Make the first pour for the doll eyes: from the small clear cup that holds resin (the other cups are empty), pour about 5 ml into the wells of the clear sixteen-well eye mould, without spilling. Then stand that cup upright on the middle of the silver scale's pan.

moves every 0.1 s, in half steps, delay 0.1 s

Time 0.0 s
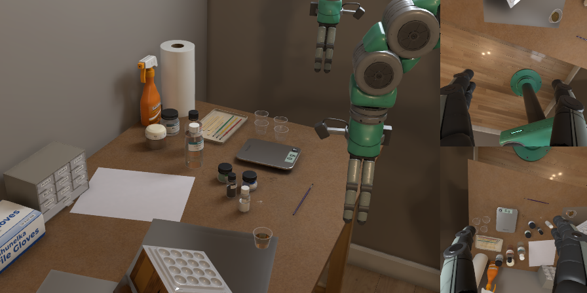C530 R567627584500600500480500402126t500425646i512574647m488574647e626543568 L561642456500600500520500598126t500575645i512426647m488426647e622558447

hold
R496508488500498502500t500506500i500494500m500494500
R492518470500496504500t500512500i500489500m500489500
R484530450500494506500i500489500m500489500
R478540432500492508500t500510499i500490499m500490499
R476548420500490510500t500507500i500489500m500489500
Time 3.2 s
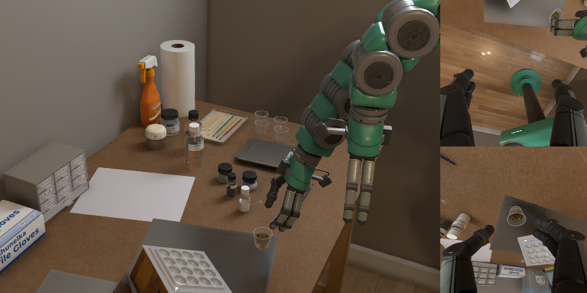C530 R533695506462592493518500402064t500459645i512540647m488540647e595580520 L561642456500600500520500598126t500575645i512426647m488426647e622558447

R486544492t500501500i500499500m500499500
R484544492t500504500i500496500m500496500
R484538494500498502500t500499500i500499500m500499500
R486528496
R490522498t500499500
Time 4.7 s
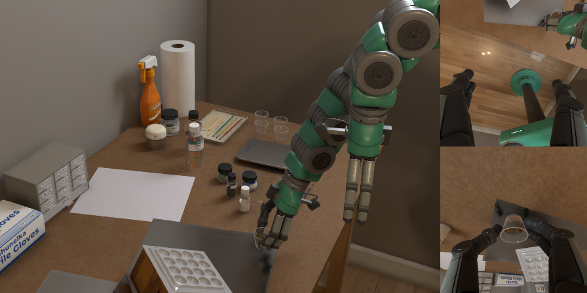C530 R528707504461592492519500402035t500473645i512525647m488526647e588590517 L561642456500600500520500598126t500575645i512426647m488426647e622558447

Rt500505499
Rt500506499m500494499
hold
R500498500
R498482498i500497499
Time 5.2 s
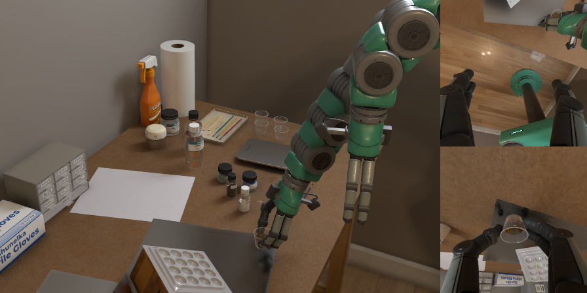C530 R528707504462592492519500402033t500475646i512524646m488525647e588590517 L561642456500600500520500598126t500575645i512426647m488426647e622558447

R492464494500502500500
R478452488498500506500
R462448480498498512500
R450450474496498518500
R440456468494498522500
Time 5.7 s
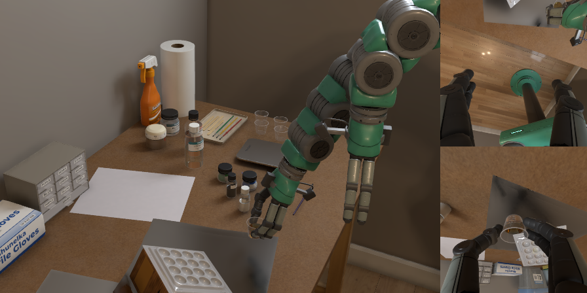C530 R521695500455589491520500402033t500474646i512523646m488525647e590584516 L561642456500600500520500598126t500575645i512426647m488426647e622558447

R434466464494498524500
R432474462494498526500
R428480462494498526500
R424484464494496526500
R426490464494496526500
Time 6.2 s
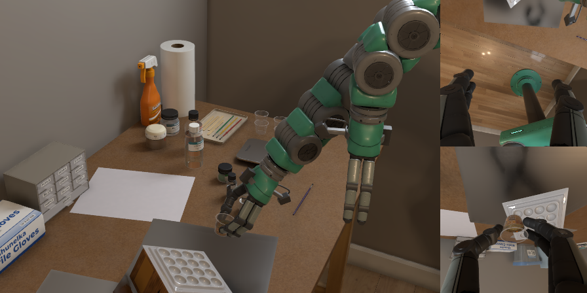C530 R504689492439578486521499402033t500474646i512523646m488525647e588586512 L561642456500600500520500598126t500575645i512426647m488426647e622558447

R426494466494496526500
R434500470496498524500
R440504476496498522500
R456504482496498516500
R470504492496498512500
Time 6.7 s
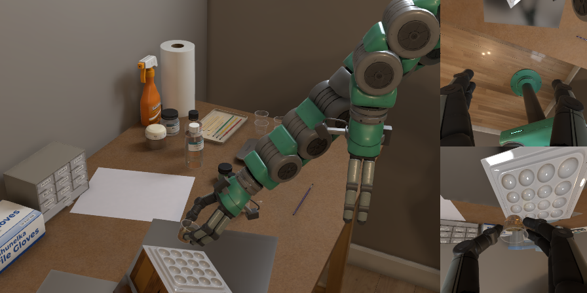C530 R485687483425563481524500403032t500474646i512523646m488525647e580598505 L561642456500600500520500598126t500575645i512426647m488426647e622558447

R484504496
hold
hold
hold
hold
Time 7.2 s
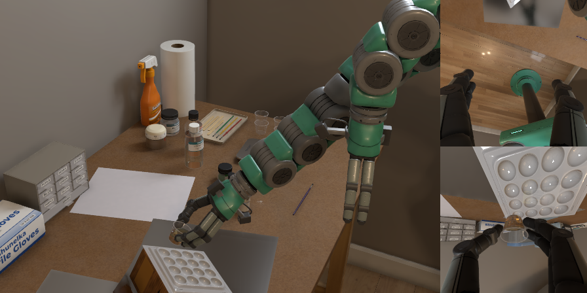C530 R483688483423560480525500403032t500474646i512523646m488525647e579600505 L561642456500600500520500598126t500575645i512426647m488426647e622558447

hold
hold
hold
hold
hold
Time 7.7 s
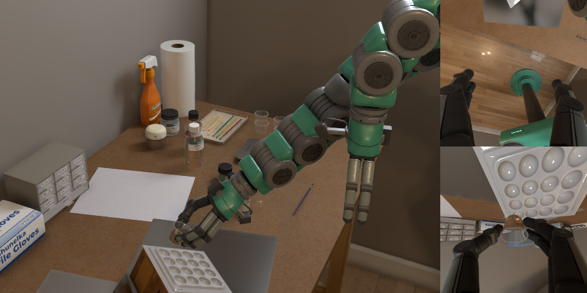C530 R483688483423560480525500403032t500474646i512523646m488525647e579600505 L561642456500600500520500598126t500575645i512426647m488426647e622558447

hold
hold
hold
hold
hold
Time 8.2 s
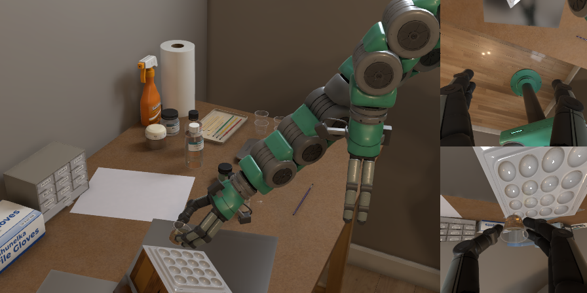C530 R483688483423560480525500403032t500474646i512523646m488525647e579600505 L561642456500600500520500598126t500575645i512426647m488426647e622558447

hold
R500502500500502504500e500504498
R498506500500502506500e502510494
R498510498498500512500e502520490
R498510500496500518500
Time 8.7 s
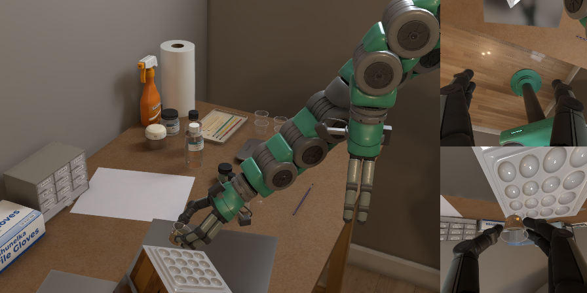C530 R482689483420557480524500403032t500474646i512523646m488525647e579602504 L561642456500600500520500598126t500575645i512426647m488426647e622558447

R500510500494500524500
R498506500492500528500
R500504500492500528500
R504502500494500526500
R504500500494500526500
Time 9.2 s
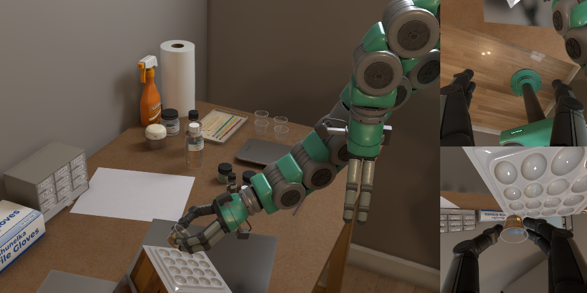C530 R482691483410536478524500403032t500474646i512523646m488525647e580612502 L561642456500600500520500598126t500575645i512426647m488426647e622558447

R502500500494500522500
R502502500496500516500
R502504500498500510500
hold
R500504502500500502500
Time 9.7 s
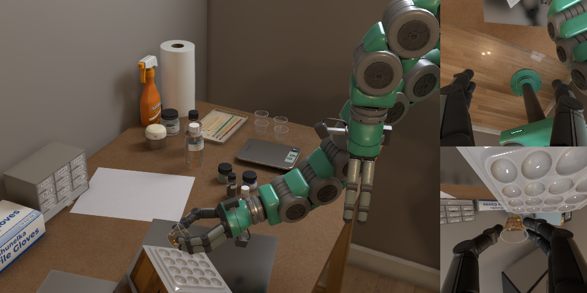C530 R483690483406524477524500403032t500474646i512523646m488525647e579618501 L561642456500600500520500598126t500575645i512426647m488426647e622558447

hold
hold
hold
hold
R498498498
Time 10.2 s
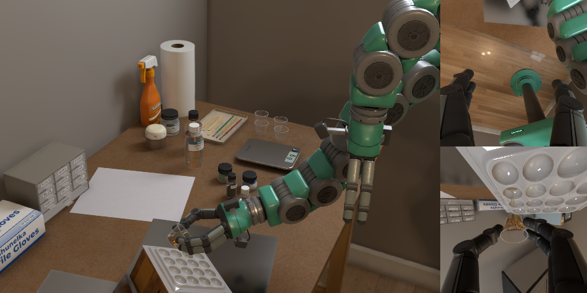C530 R483690483406523477524501403032t500474646i512523646m488525647e579619501 L561642456500600500520500598126t500575645i512426647m488426647e622558447

R496496496
R488494494
R482492492
R480490490
R480486490
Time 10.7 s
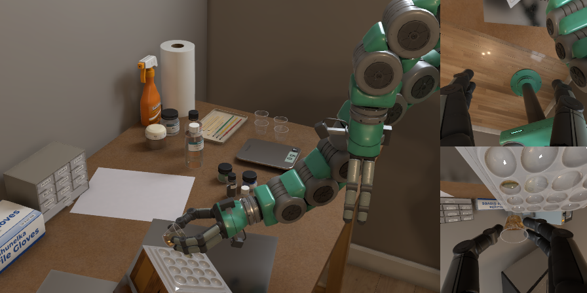C530 R479689481406524477524501403032t500474646i512523646m488525647e578618501 L561642456500600500520500598126t500575645i512426647m488426647e622558447

R482488492
R488492494
hold
hold
hold
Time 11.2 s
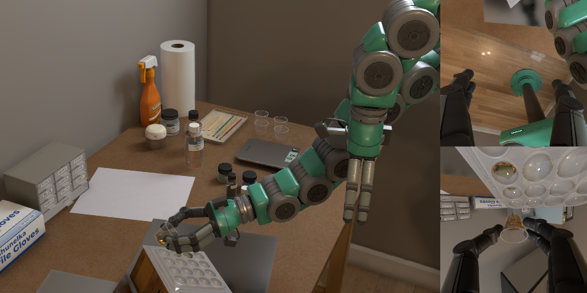C530 R477687480406523477524501403032t500474646i512523646m488525647e577618500 L561642456500600500520500598126t500575645i512426647m488426647e622558447

hold
hold
hold
hold
hold
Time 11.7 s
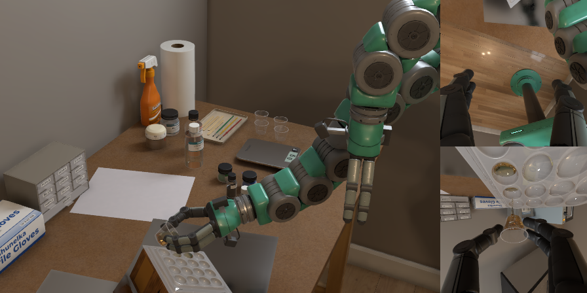C530 R477687480406523477524501403032t500474646i512523646m488525647e577618500 L561642456500600500520500598126t500575645i512426647m488426647e622558447

hold
hold
hold
hold
R500498500500500498500
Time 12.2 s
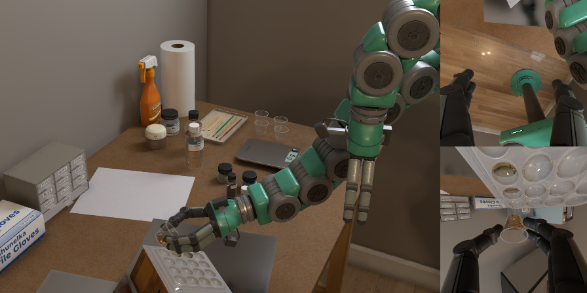C530 R477687480406523477524501403032t500474646i512523646m488525647e577618500 L561642456500600500520500598126t500575645i512426647m488426647e622558447

R498498500502500494500
R498498500502500490500
R500500500504500484500
R500498500504500482500
R502498502506500478500
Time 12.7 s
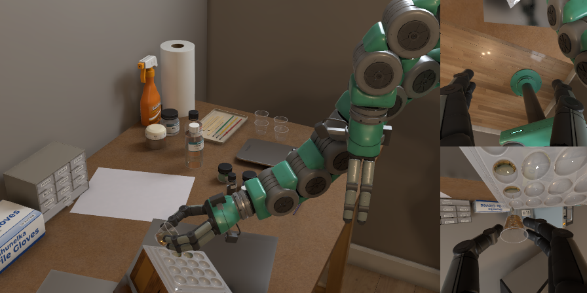C530 R477687480409534478524500403032t500474646i512523646m488525647e578613501 L561642456500600500520500598126t500575645i512426647m488426647e622558447

R504498502506500478500
R504498500506500478500
R506498502504500480500
R508498502504500482500
R506500502504500488500
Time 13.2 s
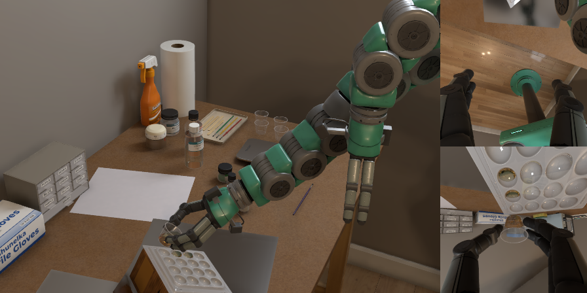C530 R478687481415549479524500403032t500474646i512523646m488525647e578606502 L561642456500600500520500598126t500575645i512426647m488426647e622558447

R504500500502500492500
hold
R502500500500500498500
hold
hold
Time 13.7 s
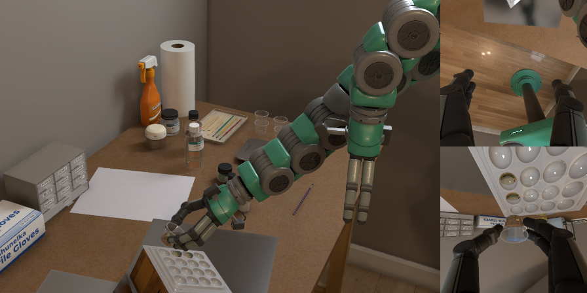C530 R479687481418554480524500403032t500474646i512523646m488525647e578604502 L561642456500600500520500598126t500575645i512426647m488426647e622558447

hold
hold
hold
hold
hold
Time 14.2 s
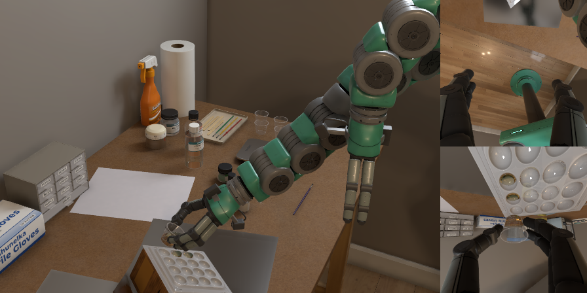C530 R479687481418554480524500403032t500474646i512523646m488525647e578604502 L561642456500600500520500598126t500575645i512426647m488426647e622558447

hold
hold
R518496506500500498500
R538492518502502494500
R552488536504504486500t500506498i500498500
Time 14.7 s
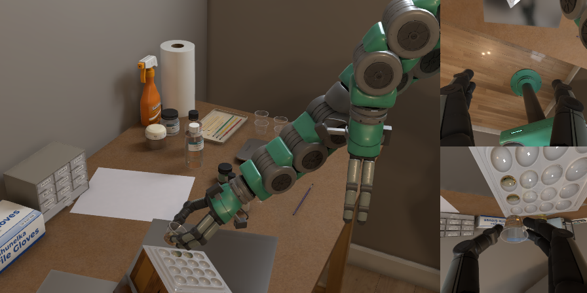C530 R483686482419555481524500403032t500474646i512523646m488525647e581601503 L561642456500600500520500598126t500575645i512426647m488426647e622558447

R556488550506508478500
R552486558506510470500
R544488560506510464500
R538492560506510462500
R532490560506510462500
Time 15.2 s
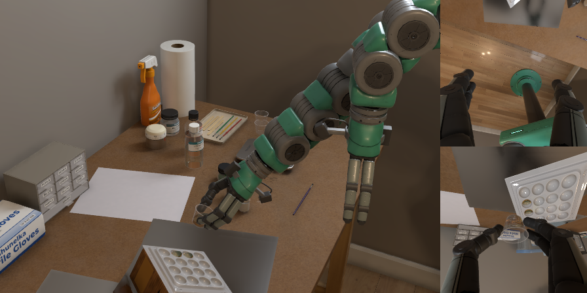C530 R496684497435575489516500401032t500475645i512524647m488525647e585587512 L561642456500600500520500598126t500575645i512426647m488426647e622558447

R530488564506510462500
R530490572506510462500
R534492584504512468500
R534490596504516476500
R538494600502518484500
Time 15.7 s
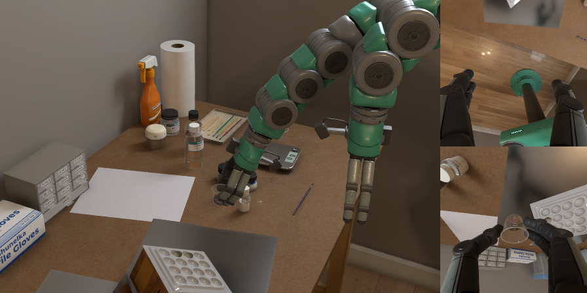C530 R506682517458591498506500400032t500475645i512524647m488525647e584580525 L561642456500600500520500598126t500575645i512426647m488426647e622558447

R540498604500518492500
R538498606500516498500
R536498604502516498500
R536500602502516498500
R534500604502518500500e520490552
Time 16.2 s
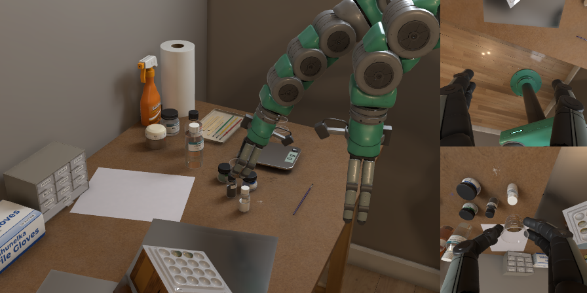C530 R516682545462592504491500400032t500475645i512524647m488525647e590575542 L561642456500600500520500598126t500575645i512426647m488426647e622558447

R532502604500518500500e520492552
R532504602500516500500
R534508602500516500500
R536512602502518498500
R534514604502518498500
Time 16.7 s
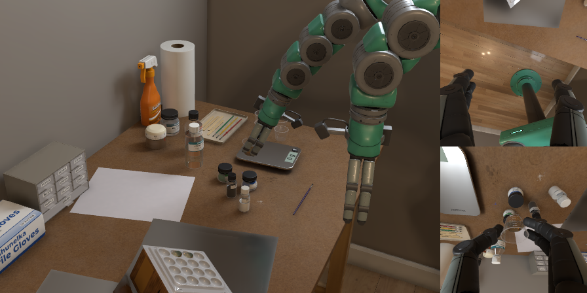C530 R525683572462592510475500403032t500475645i512524647m488525647e596574557 L561642456500600500520500598126t500575645i512426647m488426647e622558447

R532516602500516500500
R532520600500516500500
R532526598502516500500
R528534586502514500500
R522540570500510500500
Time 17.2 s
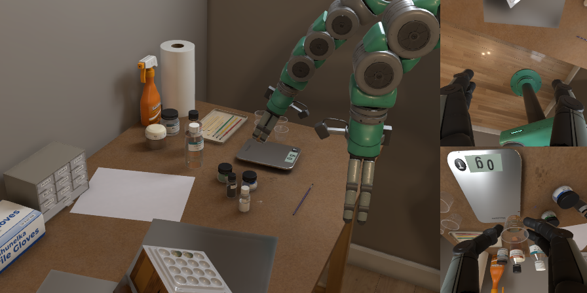C530 R534690598464592515462500408032t500475645i512524647m488525647e599578574 L561642456500600500520500598126t500575645i512426647m488426647e622558447

R514540544500506500500
R508534524502504500500
R504520508
hold
hold
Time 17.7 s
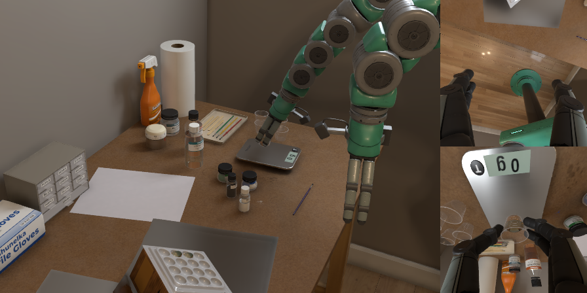C530 R536697605465592516459501409032t500475645i512524647m488525647e598583579 L561642456500600500520500598126t500575645i512426647m488426647e622558447

hold
hold
hold
hold
hold
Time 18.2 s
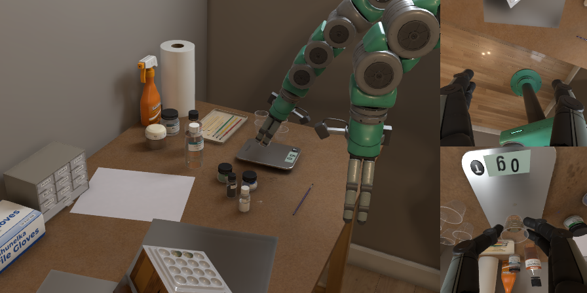C530 R536697605465592517459501409032t500475645i512524647m488525647e598583579 L561642456500600500520500598126t500575645i512426647m488426647e622558447

hold
R498508500498500500500
R498516500
R500518502498500500500
R500518502
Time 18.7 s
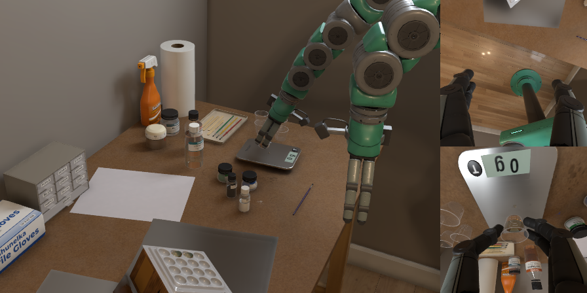C530 R536699605465592515459500409032t500475645i512524647m488525647e597585580 L561642456500600500520500598126t500575645i512426647m488426647e622558447

R500516500
R500516500
R500512500
R500510500
hold
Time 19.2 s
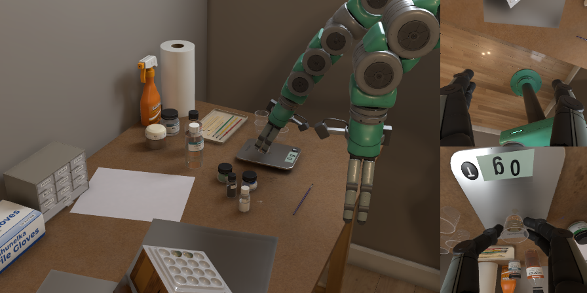C530 R536703605465592515459499409032t500475645i512524647m488525647e596588581 L561642456500600500520500598126t500575645i512426647m488426647e622558447

hold
hold
hold
Rt500504499i500496499m500494498
Rt500503500i500498500m500496499
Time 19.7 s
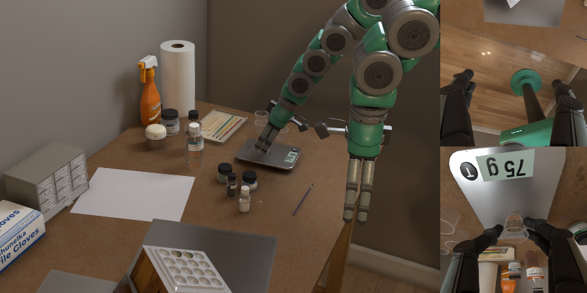C530 R536703605465592515459499409032t500475645i512524647m488525647e596588581 L561642456500600500520500598126t500575645i512426647m488426647e622558447

Rt500501500i500499500m500499500
Rt500499500i500501500m500501500
Ri500502500m500502500
Rt500498500i500503500m500502500
Rt500498500i500503500m500503500
